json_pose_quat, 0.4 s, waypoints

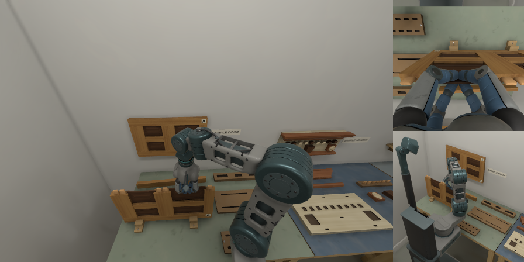R 401 178 259, 0 0 -100, 70 71 0, 7, tips 0 -12 157, 12 0 156, 0 15 157, -15 0 157. Base. Camera 30 158 782, 85 -5 -52, -5 -100 0
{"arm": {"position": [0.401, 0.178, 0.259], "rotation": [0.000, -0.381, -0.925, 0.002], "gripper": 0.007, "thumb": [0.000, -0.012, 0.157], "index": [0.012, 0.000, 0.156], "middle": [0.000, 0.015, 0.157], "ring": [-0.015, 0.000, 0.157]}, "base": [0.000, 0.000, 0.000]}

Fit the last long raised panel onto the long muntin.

{"arm": {"position": [0.401, 0.178, 0.247], "rotation": [0.000, -0.381, -0.925, 0.001], "gripper": 0.000, "thumb": [0.000, 0.024, 0.126], "index": [-0.035, 0.000, 0.106], "middle": [0.000, -0.036, 0.105], "ring": [0.036, 0.000, 0.105]}}
